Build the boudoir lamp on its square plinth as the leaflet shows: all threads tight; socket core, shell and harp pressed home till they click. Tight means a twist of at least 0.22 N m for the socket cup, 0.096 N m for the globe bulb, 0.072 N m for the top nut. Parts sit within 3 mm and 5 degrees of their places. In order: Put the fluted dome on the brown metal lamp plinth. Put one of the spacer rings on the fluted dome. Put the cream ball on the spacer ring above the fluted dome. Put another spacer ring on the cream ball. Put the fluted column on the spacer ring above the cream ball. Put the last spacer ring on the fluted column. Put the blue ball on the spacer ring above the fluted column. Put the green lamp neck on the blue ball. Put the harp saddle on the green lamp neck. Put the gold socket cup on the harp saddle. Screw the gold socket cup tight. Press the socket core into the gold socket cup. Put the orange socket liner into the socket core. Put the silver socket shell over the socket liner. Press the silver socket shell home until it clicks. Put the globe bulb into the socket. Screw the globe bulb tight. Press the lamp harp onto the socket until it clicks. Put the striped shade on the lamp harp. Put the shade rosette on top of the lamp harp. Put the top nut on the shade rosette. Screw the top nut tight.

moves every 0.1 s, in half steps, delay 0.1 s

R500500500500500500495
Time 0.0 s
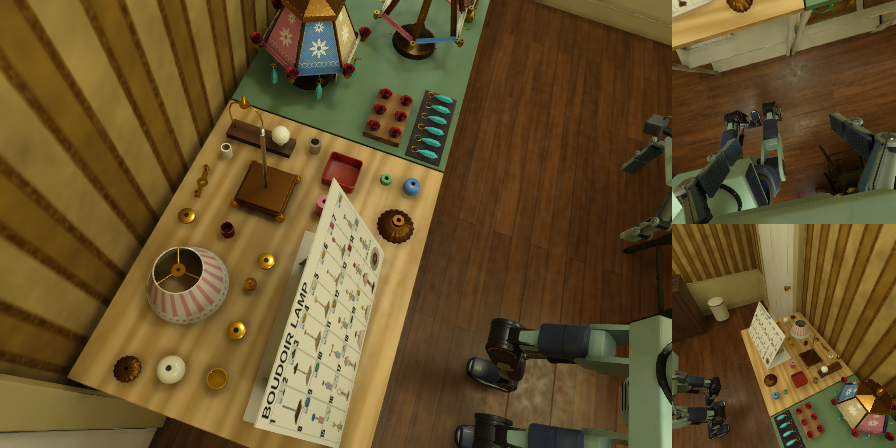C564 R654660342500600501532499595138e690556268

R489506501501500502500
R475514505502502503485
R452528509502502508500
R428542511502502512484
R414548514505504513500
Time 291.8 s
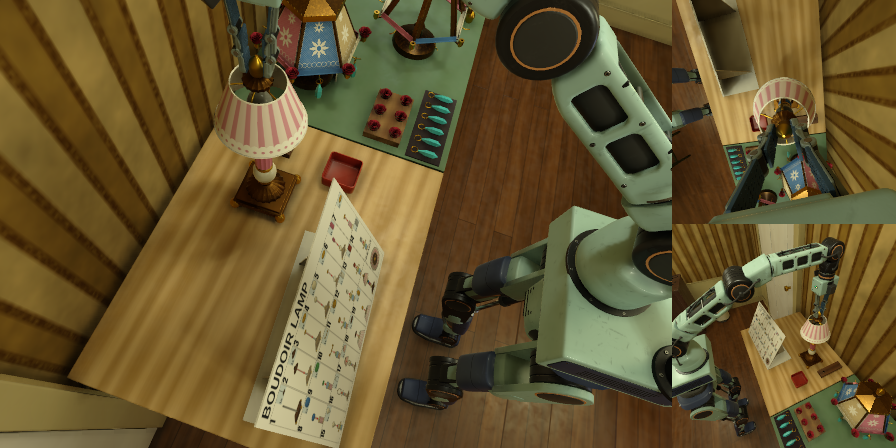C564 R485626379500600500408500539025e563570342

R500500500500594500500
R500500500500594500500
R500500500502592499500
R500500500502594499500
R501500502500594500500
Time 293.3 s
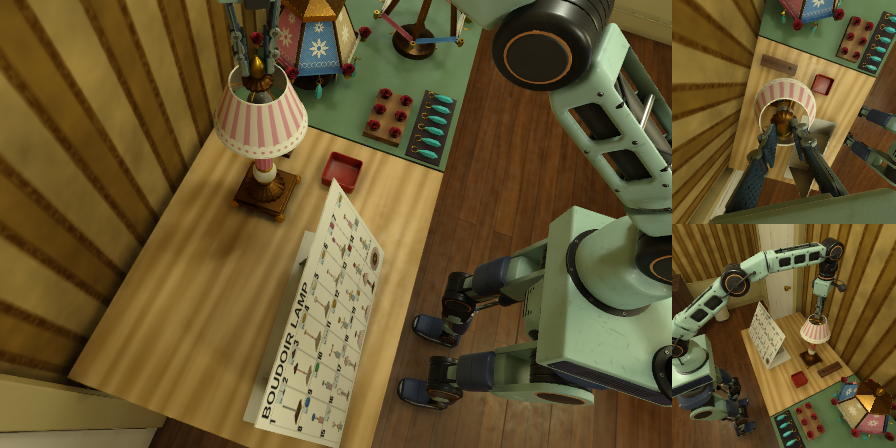C564 R485626379499600500599501515025e562569337

R499498498500594500500
R500498500500594500500
R500498500500592500500
R500498500500594500500
R500498500502594499500
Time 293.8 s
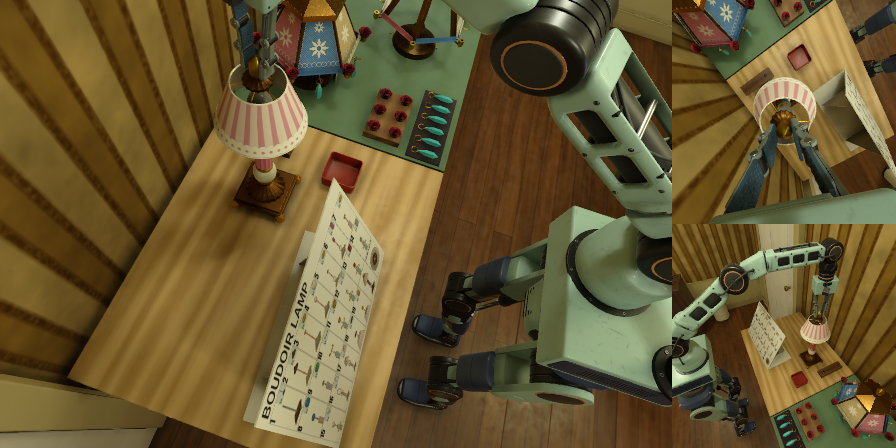C564 R485627379499600500574501432025e561569335

R500498500502594499500
R500498500500594500500
R500498500501592502500
R500498500503564501500
R500498500502528499500
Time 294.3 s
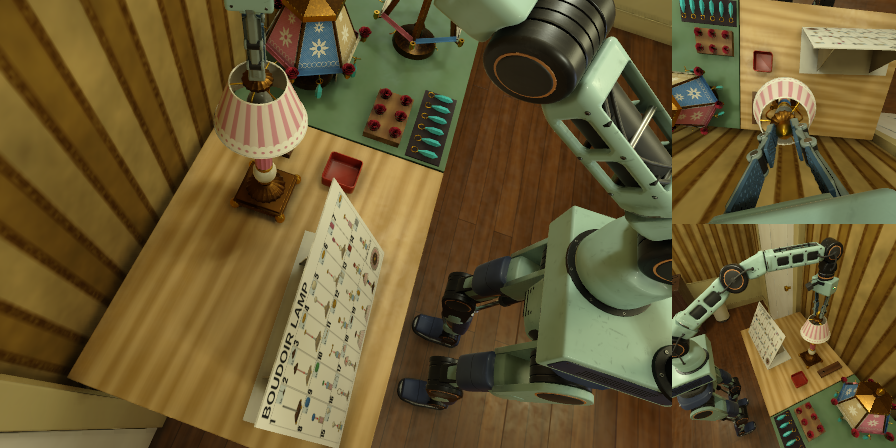C564 R485627379499600501488501401025e560569333

hold
hold
R501498502500498500510
hold
hold
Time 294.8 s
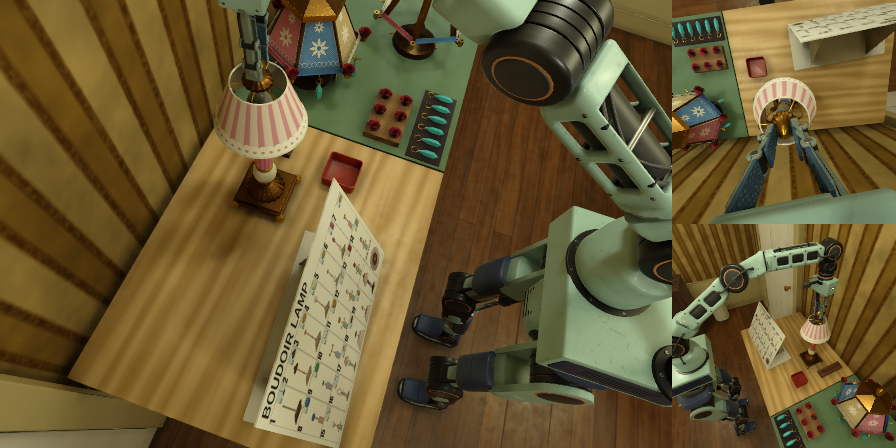C564 R485627379500600501482501402025e560570333

hold
R499502498
hold
R498502501497486499500
R498502501497446499500
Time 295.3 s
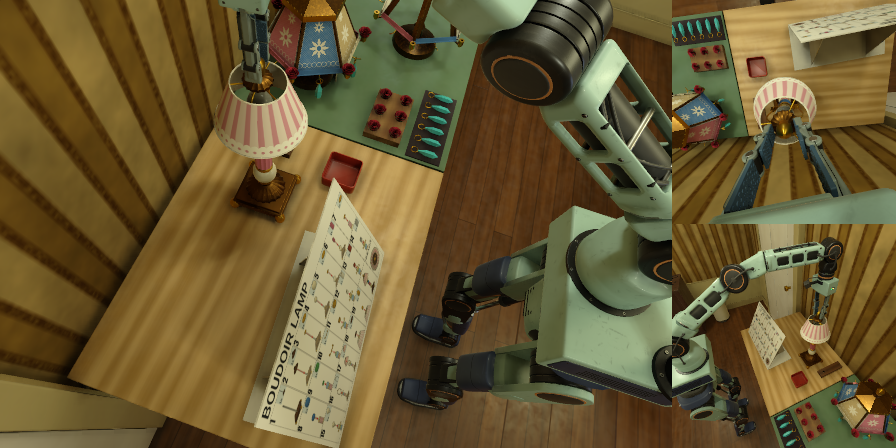C564 R485626379500600501483501401035e559571334

R501502502498410501500
R502498499498394501500
R500498500500390500500
R498502501500390500500
R500502500500392500500
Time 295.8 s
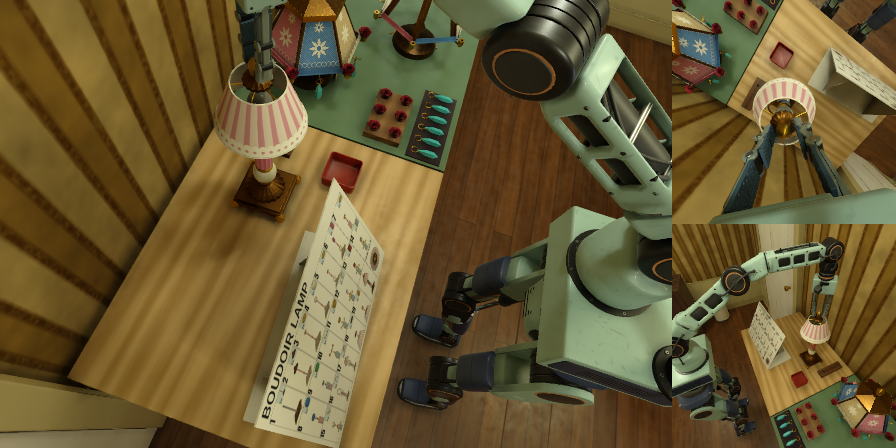C564 R485627379500600500566500425035e560570336

R503498501498390501500
R500500500498392501500
R498500501500394500500
R500500500500390500500
R502500499500392500500
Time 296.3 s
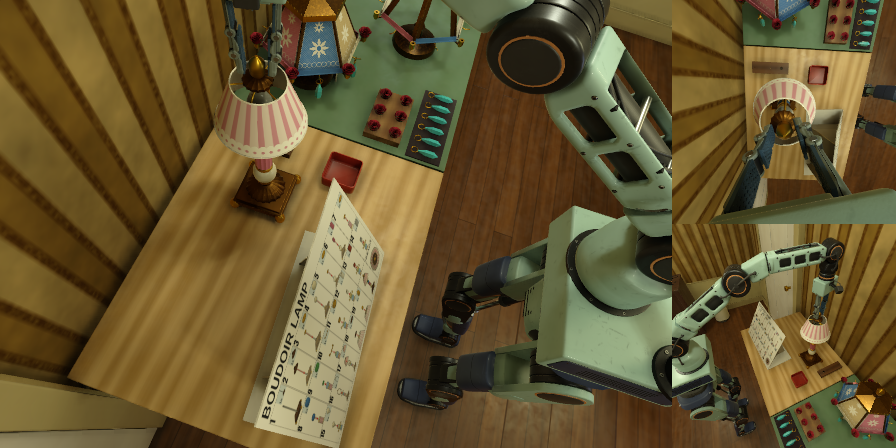C564 R485627380500600500600500508035e561570337

R500500500500392500500
R500500500499394498500
R500500500497390499500
R500500500498390501500
R500500500500392500500
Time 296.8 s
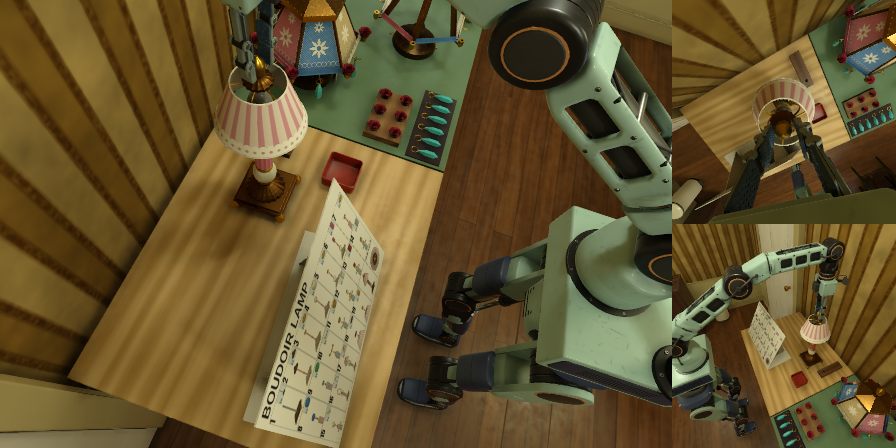C564 R485627379500600499534500594035e562570340

R500500500500394500500
R500502500498390501500
R500500500498392501500
R500498500500390500500
R500500500500392500500
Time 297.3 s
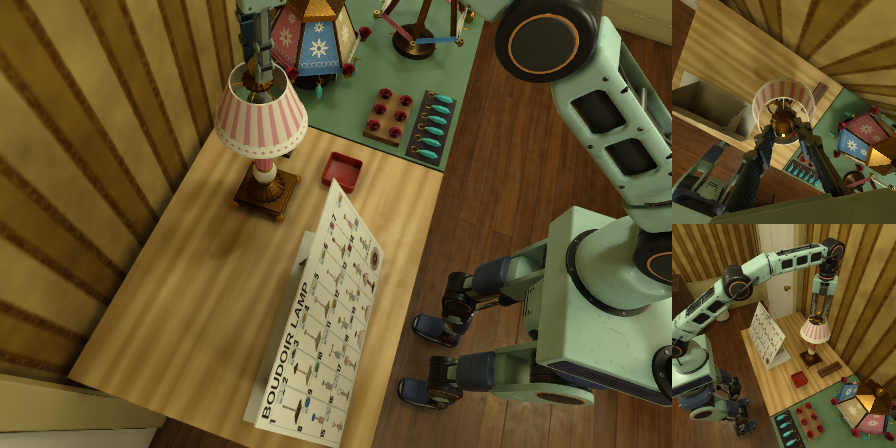C564 R485626379500600500437500577035e563570342

R500500500500392500500
R500500500500390500500
R500500500500390500500
R500502500498394501500
R500500500498394501500
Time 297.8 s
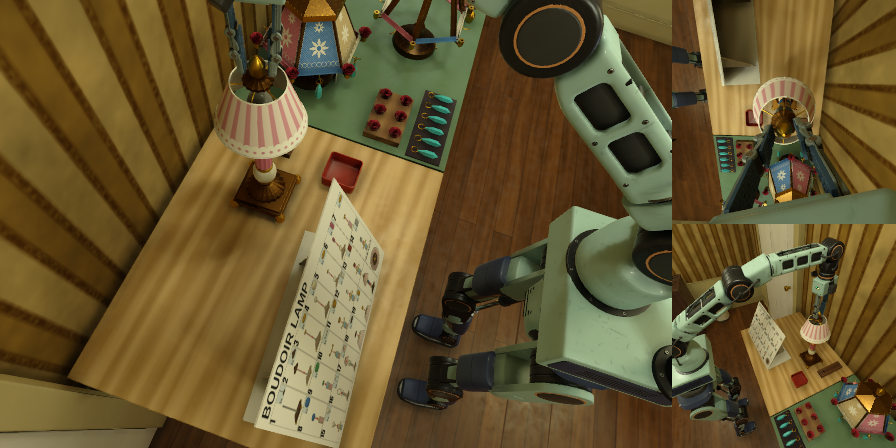C564 R485627379500600500400500494035e564570343

R500500500500390500500
R499500498500404500500
R499500498500446500500
hold
R500500500500498500500
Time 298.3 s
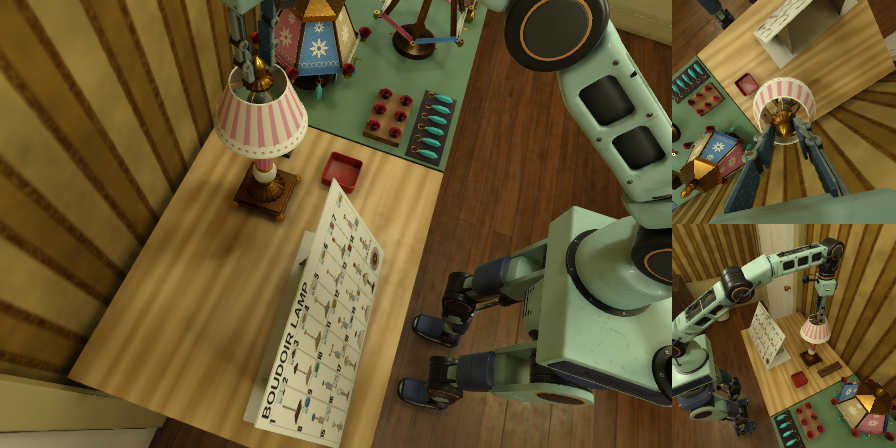C564 R485627379500600500438500421035e565570345

hold
hold
R500500500500502500486
hold
hold
hold
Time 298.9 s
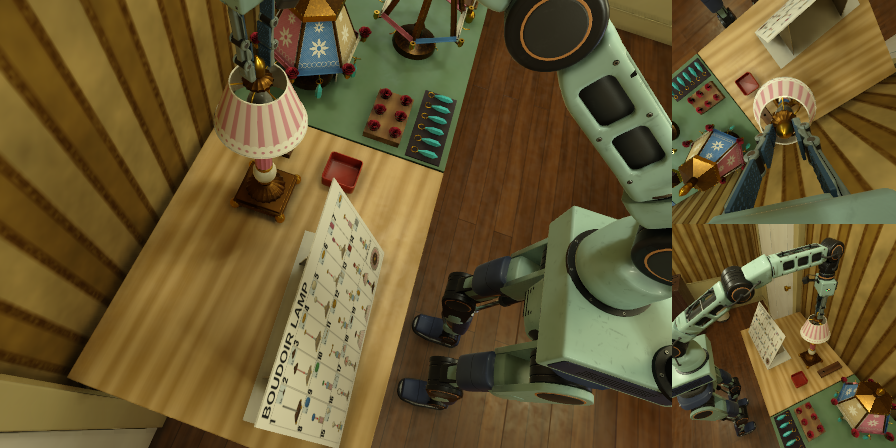C564 R485627379500600500438500421027e565570345

hold
hold
R500500500500510500500
R500500500500546500500
R500500500500576500500
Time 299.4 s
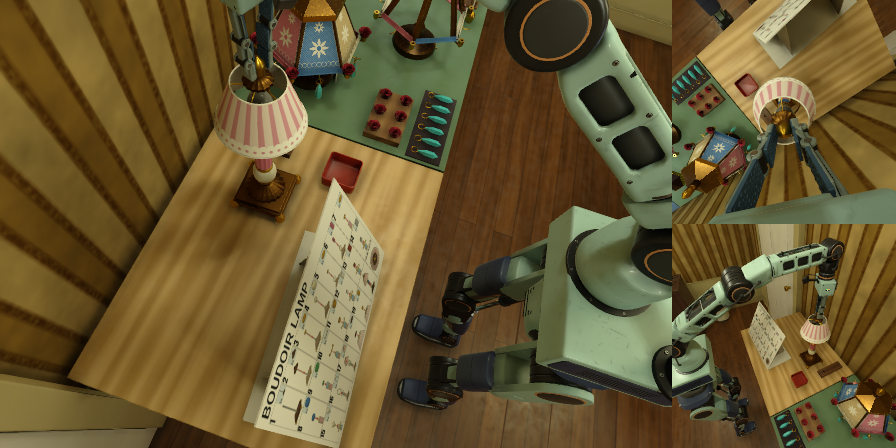C564 R485627379500600500427500432025e565570344

R500500500500588500500
R500500500502592499500
R500500500502592499500
R501500502502588499500
R500500500500590500500
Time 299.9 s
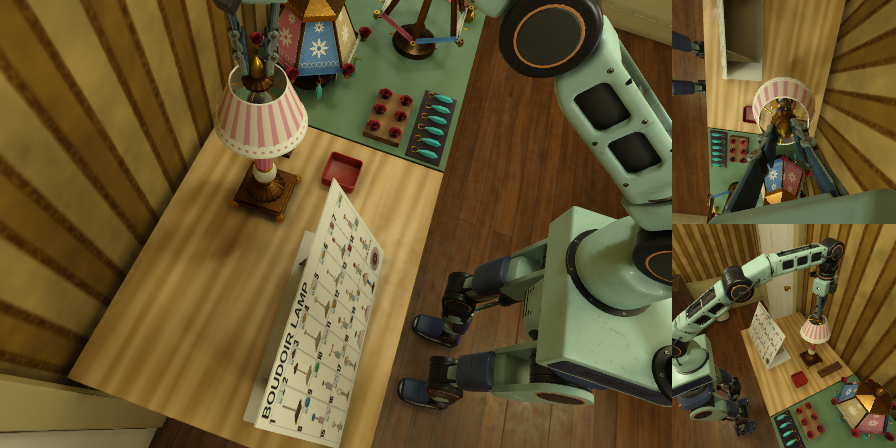C564 R485627379500600500400500501025e564570343

R500500500500592500500
R500500500500592500500
R500500500502590499500
R500498500502588499500
R500498500503590501500
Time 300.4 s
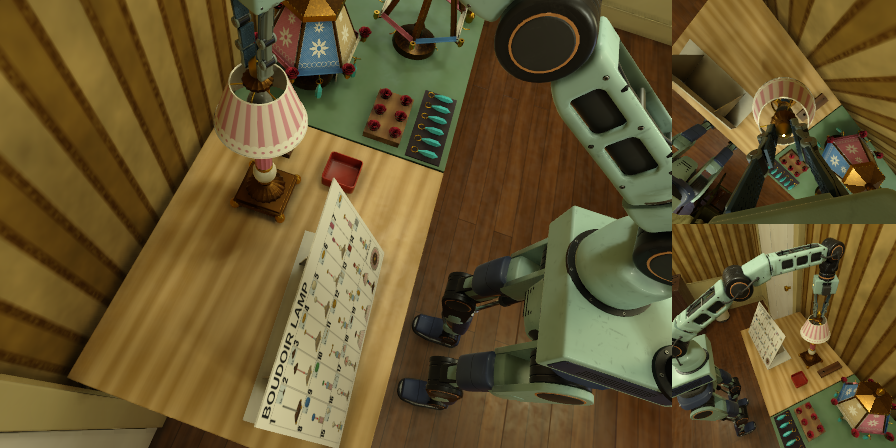C564 R485627379500600500436500577025e563570342

R501498502501590502500
R501498502501590502500
R500498500502590499500
R500498500502592499500
R500498500502592499500
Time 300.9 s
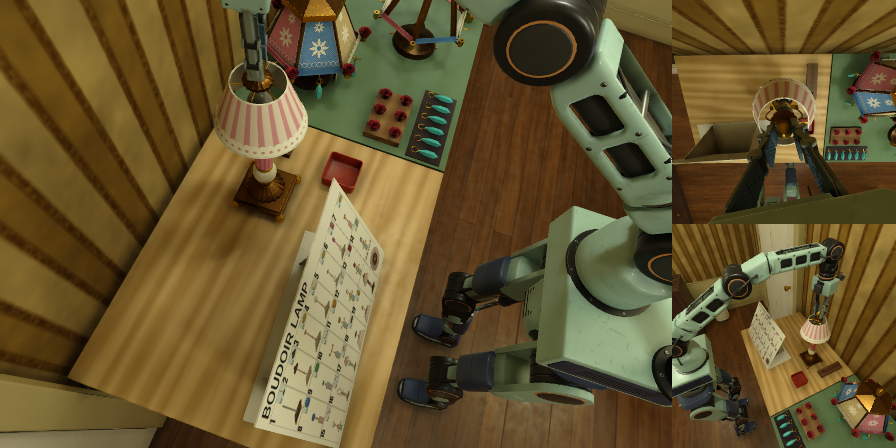C564 R485627379500600500525500597025e562570340

R501498502502590499500
R501498502502590499500
R500498500503592501500
R500498500503592501500
R500498500500592500500
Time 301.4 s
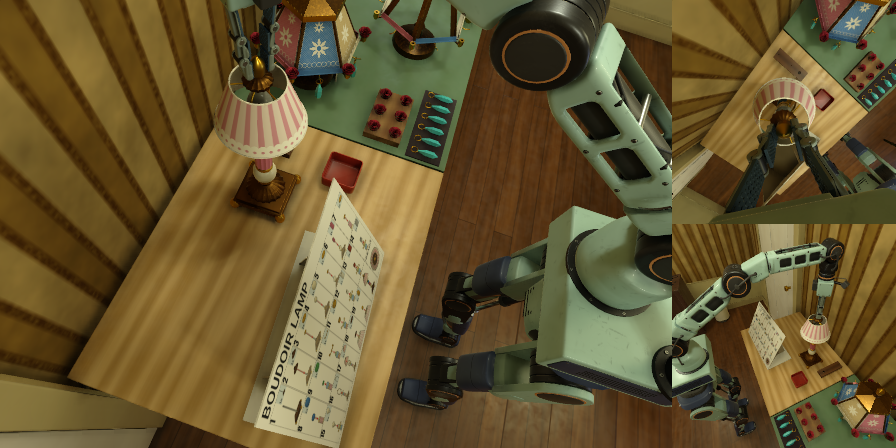C564 R485627379500600500586500551025e562570338

R500498500500592500500
R502498499502590499500
R502498499502590499500
R500498500500590500500
R500498500500590500500
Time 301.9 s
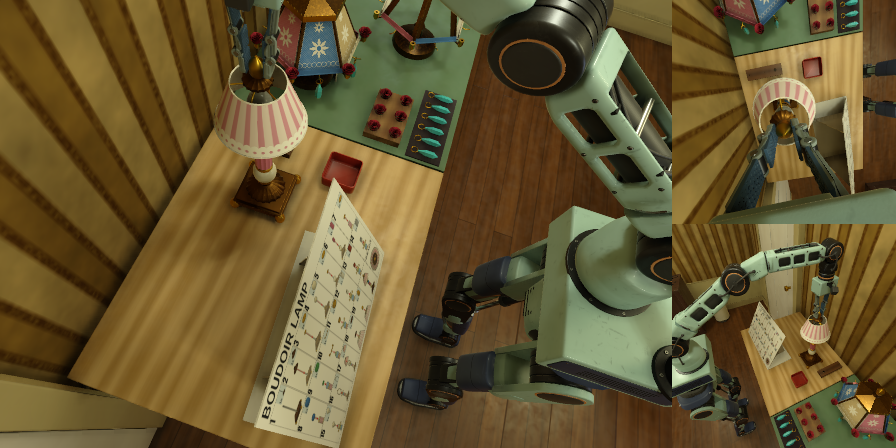C564 R485627379499600500591501459025e561569336

R502498499502590499500
R502498499502588499500
R502498499500590500500
R500498500500590500500
R500498500502590499500
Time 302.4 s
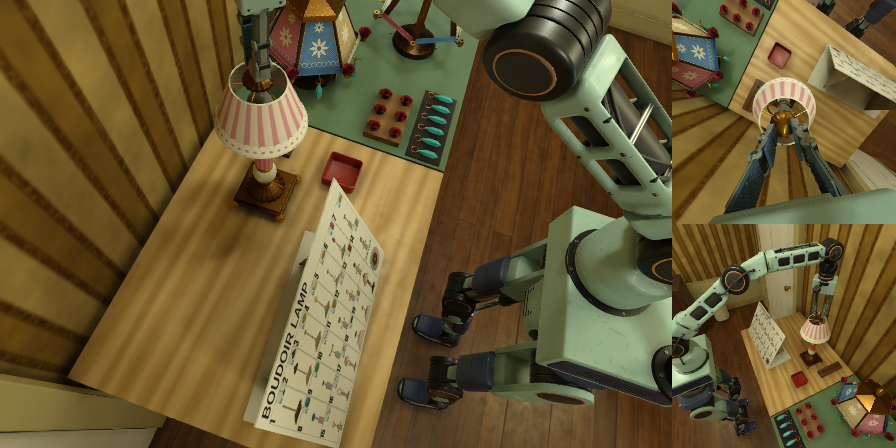C564 R485627379500600500537500407025e560570335

R502498499502592499500
R503498501502566499500
R500498500500528500500
hold
hold
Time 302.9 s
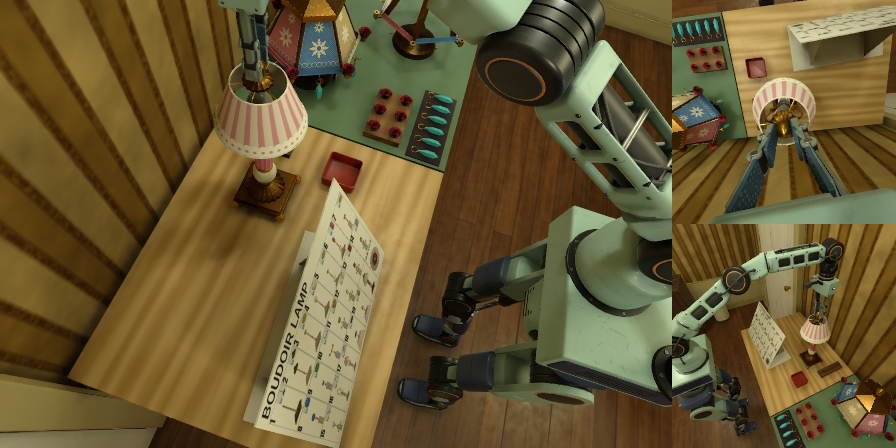C564 R485627379500600500481500402025e559571334

R502498499500500500510
hold
hold
R500500500
hold
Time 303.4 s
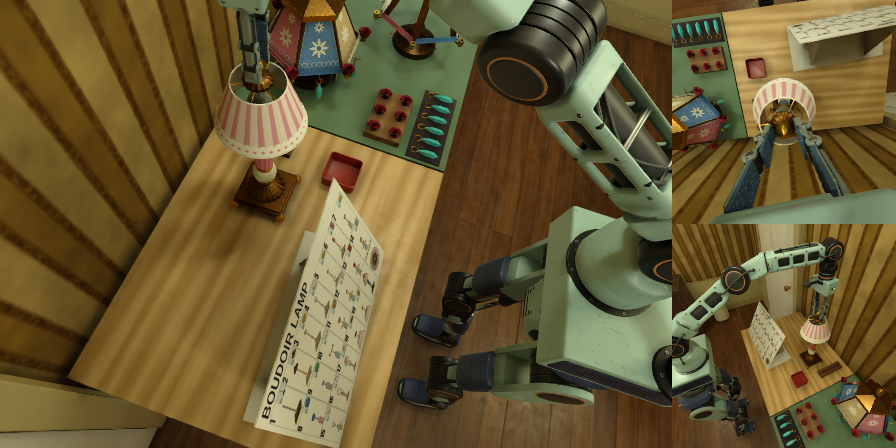C564 R485626379500600500481500402035e559571334

hold
R501502502501490502500
R501502502501452502500
R500500500500416500500
R500500500500400500500
R500500500500398500500
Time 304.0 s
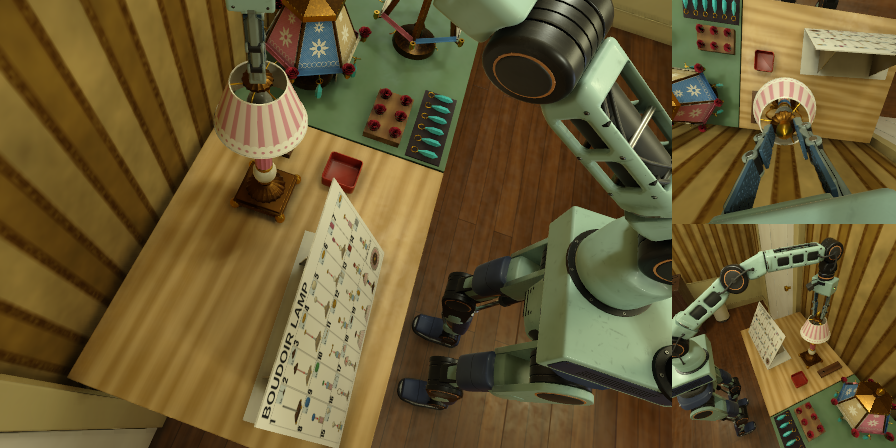C564 R485627379500600501525501403035e560569334

R502498499498398501500
R500500500498398501500
R500502500500398500500
R500500500500398500500
R500498500500398500500
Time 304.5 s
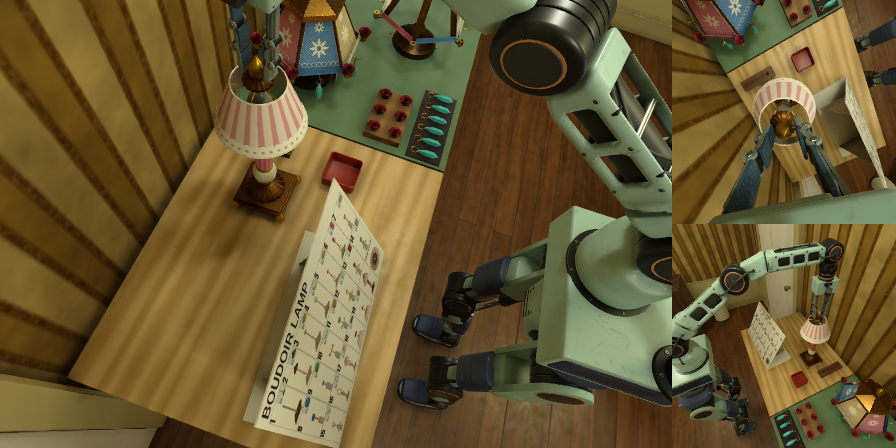C564 R485627379499600500594501466035e562569336

R500500500500398500500
R500500500497398499500
R500500500497398499500
R498502501500398500500
R500500500500398500500
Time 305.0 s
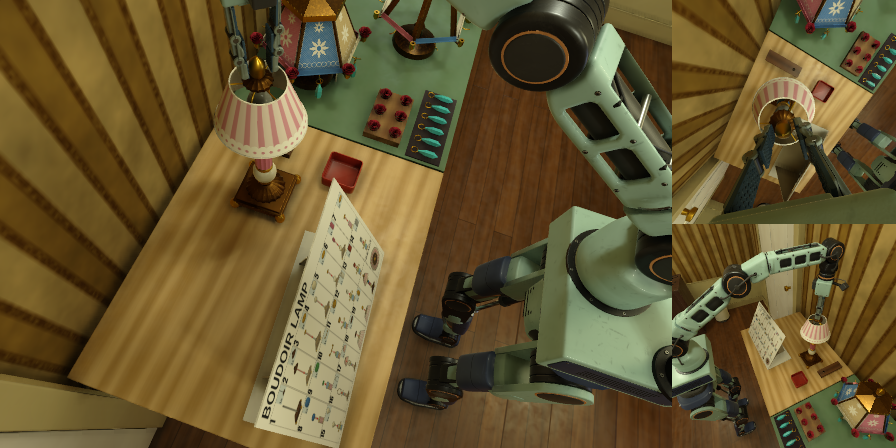C564 R485627379500600499587501550035e562570339

R502500499498398501500
R500500500498398501500
R500500500500398500500
R500500500500408500500
R500500500500446500500
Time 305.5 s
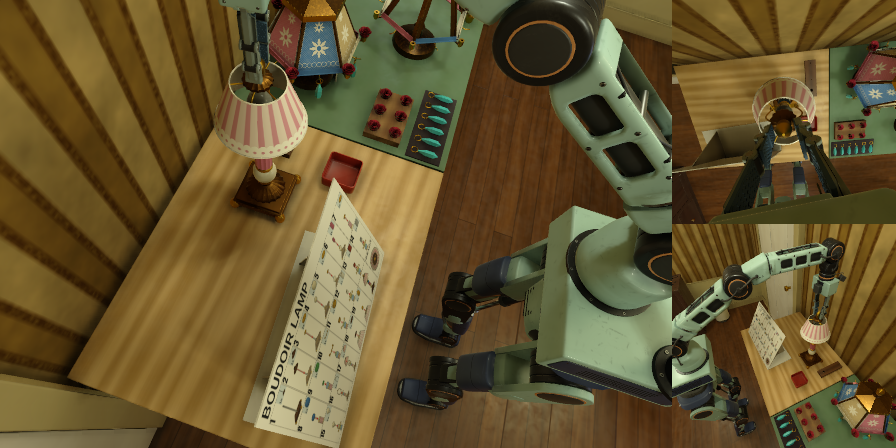C564 R485627379500600499498501600035e563570341

R500500500500484500500
hold
hold
R500500500500500500486
hold
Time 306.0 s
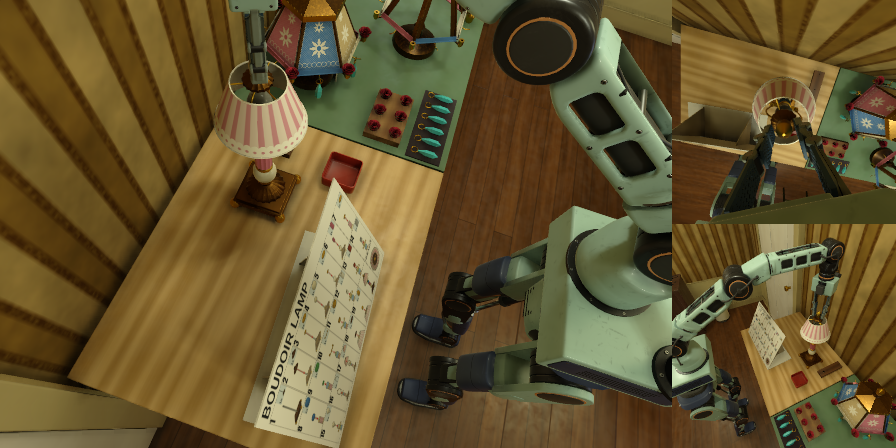C564 R485627379500600500483501599035e563570341

hold
hold
hold
hold
R500500500500510500500
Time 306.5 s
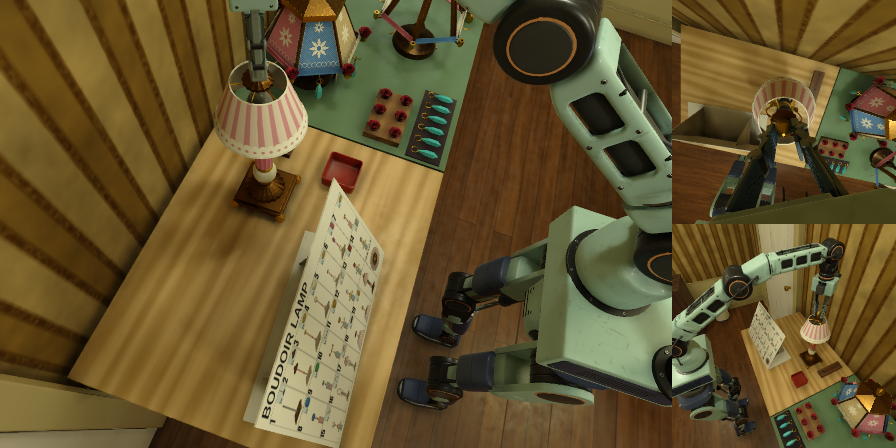C564 R485627379500600499483501599025e563570341

R500500500500542500500
R500500500500572500500
R500500500502586499500
R500500500502590499500
R500500500502590499500
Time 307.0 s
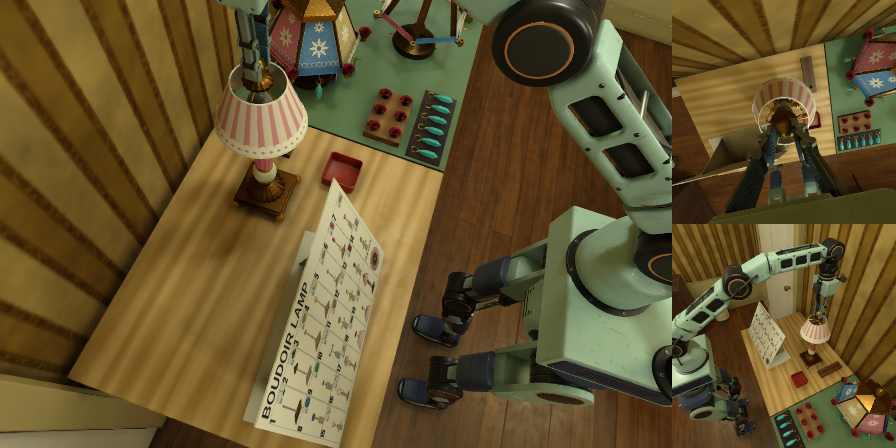C564 R485627379500600499538501593025e562570340

R501500502502588499500
R501500502502590499500
R500500500502588499500
R501500502500590500500
R501500502500580500500
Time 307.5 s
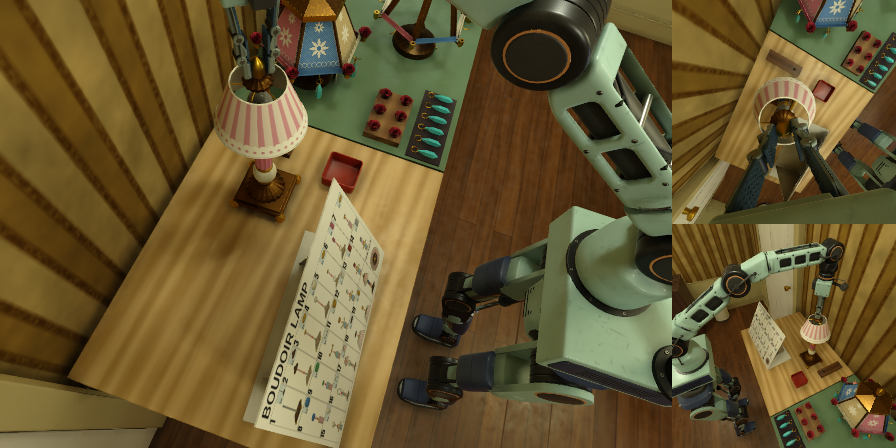C564 R485627379499600499594501533025e562569338

R501500502500546500500
R500500500500516500505
hold
hold
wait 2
R501500502500500500510
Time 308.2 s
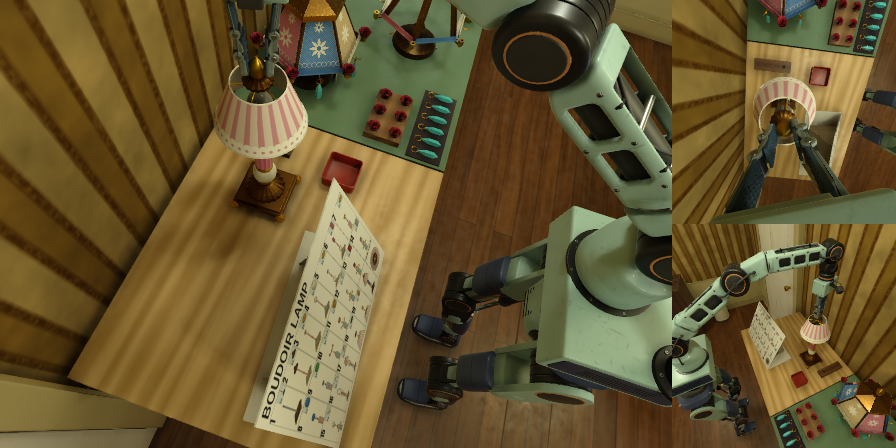C564 R485627379499600499600501504025e562569337

hold
R500500500
hold
R499496498500500500508
R502484499503500505500
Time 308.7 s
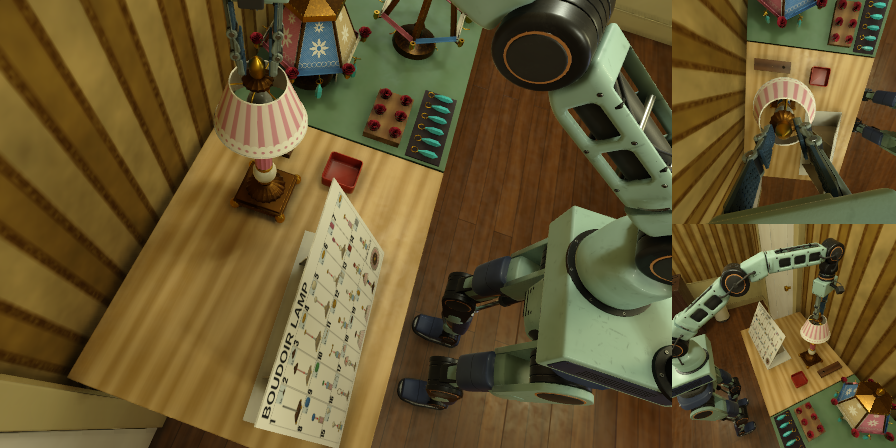C564 R485627379499600499600501504037e562569337

R502470499506500510515
R503454498509500516500
R509452495510498517515
R532456484509492516500
R559466471506486510505
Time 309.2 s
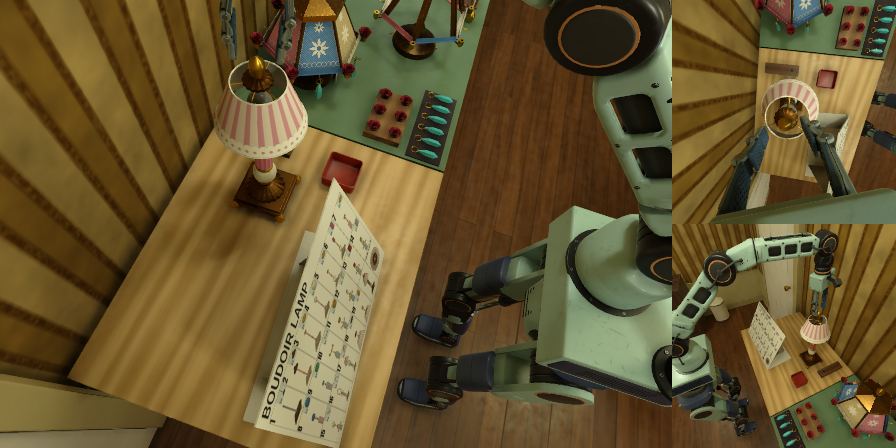C564 R486618379488599505599512505062e570556332

R579478460506482506500
R590490456505480502500
R590496456504478500500
R583496460503480498503
R561498470503486496500
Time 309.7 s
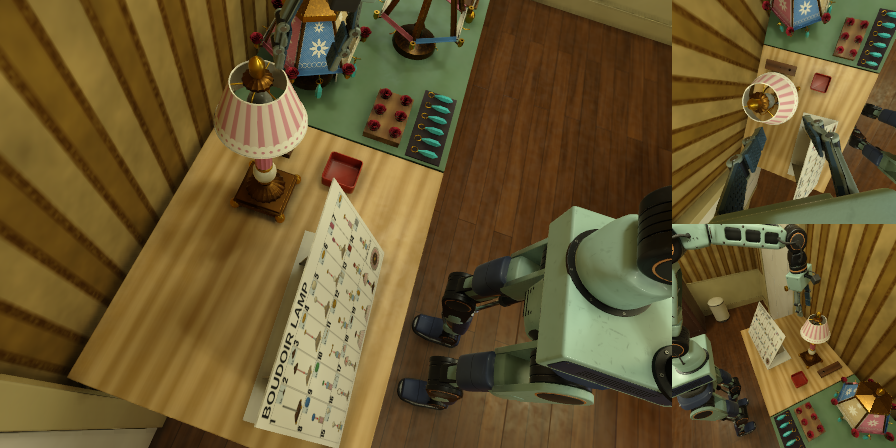C564 R506612369480598508596517523067e597535320

R541500479501490497500
R517500490
hold
hold
hold
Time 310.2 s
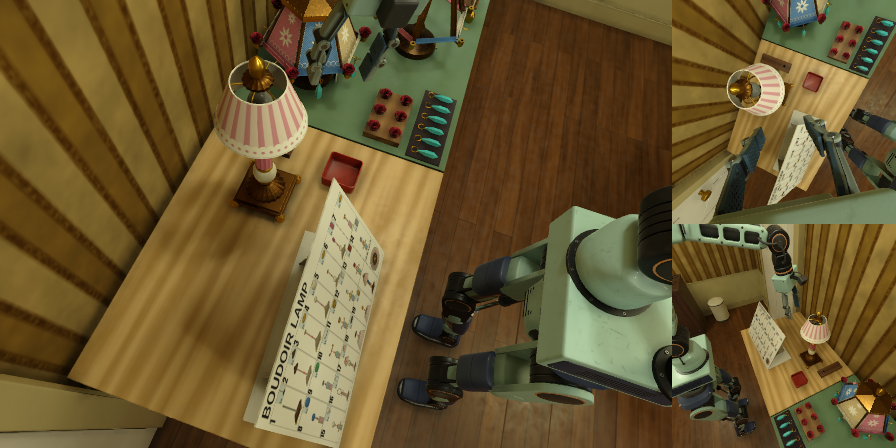C564 R516611364480598508594516531070e606531316

hold
hold
hold
hold
hold
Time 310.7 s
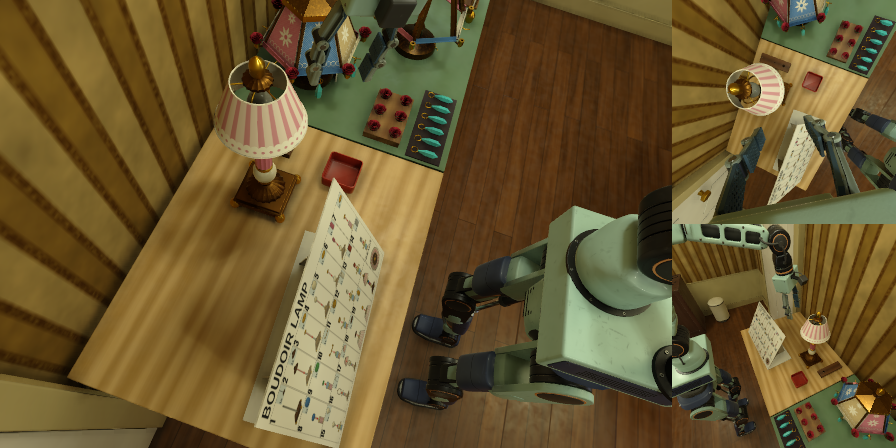C564 R516612364481598508594516531070e606531316

hold
hold
hold
hold
hold
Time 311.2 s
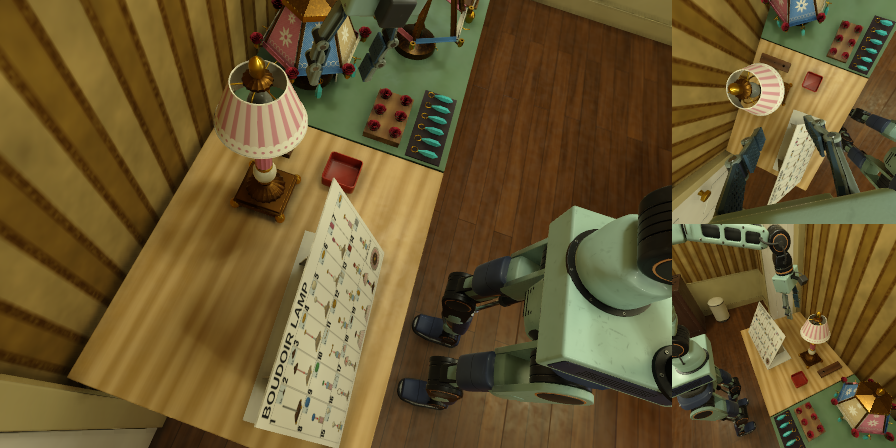C564 R516612364481598508594516531070e606531316

done
